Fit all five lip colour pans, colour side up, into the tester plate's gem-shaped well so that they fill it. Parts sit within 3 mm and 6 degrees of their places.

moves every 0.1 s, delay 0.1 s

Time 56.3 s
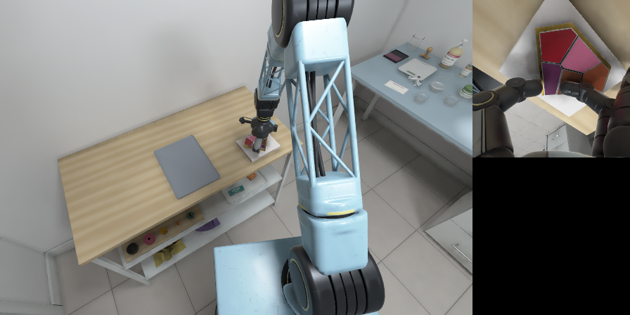C555 R526713419500600500533500594025t500475658i530619662m500523660r470623658e530545359

Ri500504496
R500495500
R500488500
R500479500
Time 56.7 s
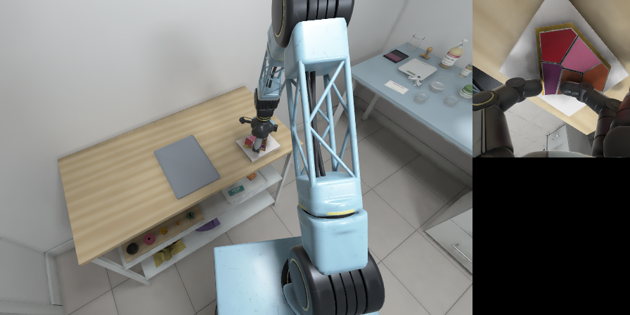C555 R526713419500600500533500594025t500475658i530623658m500523660r470625657e530545359

R500470500
R500462500t500497500m500503500
R500456500t500493500m500507500
R500457501
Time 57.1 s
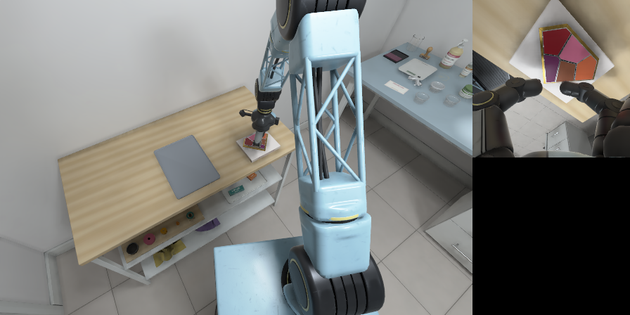C555 R526700419500600500533500594026t500474658i530625657m500523660r470625657e531537351

R500462501
R500470500
R500479500
R500488500
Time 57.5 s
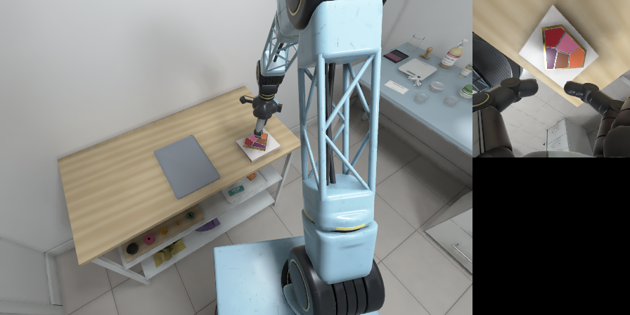C555 R526684419500600500533500594038t500468658i530625657m500530660r470625657e532529342

R500495501
hold
hold
hold
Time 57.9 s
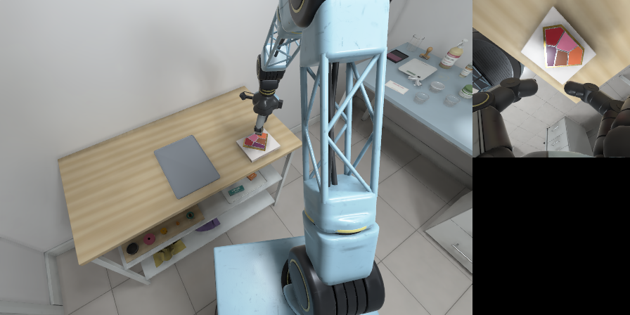C555 R526681420500600500533500594039t500468658i530625657m500530660r470625657e532528340

hold
hold
hold
hold
